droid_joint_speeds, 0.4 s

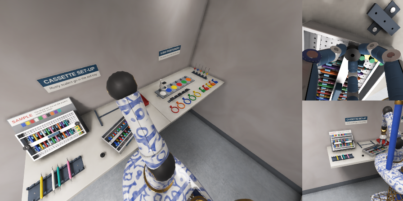R joints -5 32 -27 111 22 41 140, 476 -124 63, 1 0 -100, -100 -10 -1, 22, tips 0 -19 147, 17 9 147, -16 10 147. Torso joints 556. Base. Camera 3 99 733, 55 -45 -71, -64 -77 0

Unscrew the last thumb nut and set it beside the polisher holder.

[0.14, -0.04, 0.18, 0.00, -0.15, -0.03, -0.64, 0.95, 0.000, 0.004, -0.002, -0.003, -0.001, -0.001, 0.003, -0.003, -0.003, 0.000, 0.000, 0.000, 0.000]
